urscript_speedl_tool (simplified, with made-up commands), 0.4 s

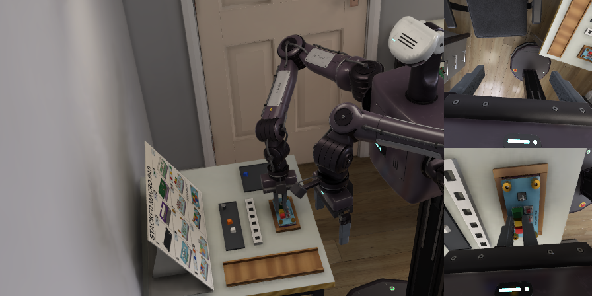R 56 1481 1430, 2 99 -17, 99 0 11, 13. L 154 1090 991, 0 100 0, -33 0 94, 110. Base. Camera 1532, -6 65 76, 100 9 0

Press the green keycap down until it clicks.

right: speedl(in_tool([-0.003, 0.000, -0.003, 0.00, 0.00, 0.00]), a=5)
right: rq_move(225)
left: speedl(in_tool([0.000, 0.000, 0.000, 0.00, 0.00, 0.00]), a=5)
left: rq_move(0)
set_base([0.000, 0.000, 0.000])
